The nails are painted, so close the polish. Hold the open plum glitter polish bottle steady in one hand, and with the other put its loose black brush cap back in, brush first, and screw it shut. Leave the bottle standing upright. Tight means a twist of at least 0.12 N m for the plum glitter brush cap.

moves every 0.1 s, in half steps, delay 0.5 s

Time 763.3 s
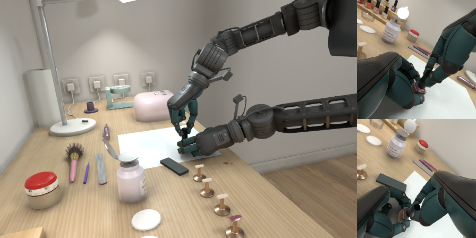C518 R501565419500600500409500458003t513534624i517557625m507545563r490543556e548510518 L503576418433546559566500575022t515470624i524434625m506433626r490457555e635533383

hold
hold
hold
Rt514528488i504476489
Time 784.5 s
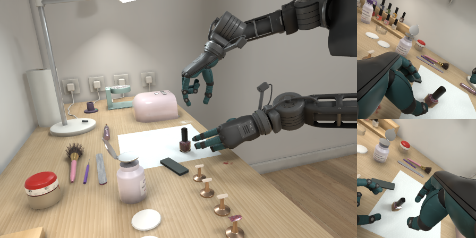C518 R512545426501600500403501476022t514521624i515573625m507544574r490540566e547504523 L516566406433546559566500575055t515489624i523419625m506418625r490460566e646532360

hold
hold
hold
hold
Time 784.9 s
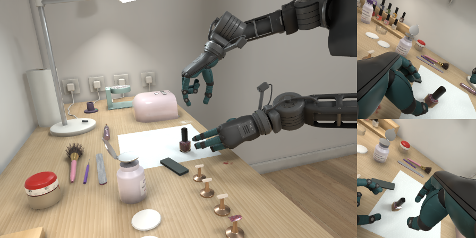C518 R512545426501600500403501476022t514521624i515573625m507544574r490540566e547504523 L516566406433546559566500575055t515489624i523419625m506418625r490460566e646532360

done
